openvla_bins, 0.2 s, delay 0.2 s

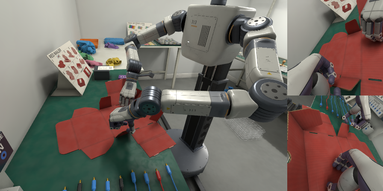R -71 63 810, -7 85 52, -18 50 -85, 40, tips 14 19 124, 20 75 125, 4 74 125, -12 75 122, -28 77 109. L -92 138 604, -13 83 54, 91 32 -27, 7, tips 13 -15 107, 20 -31 83, 6 -44 75, -10 -40 67, -21 -39 60. Base. Camera 496, 6 -85 -52

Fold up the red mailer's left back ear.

128 128 128 128 128 128 66 128 128 128 128 128 128 128 128 128 128 128 128 128 128 128 118 122 142 128 128 128 15 128 128 128 128 128 128 128 128 128 128 128 128 128 128 128 128 128 128
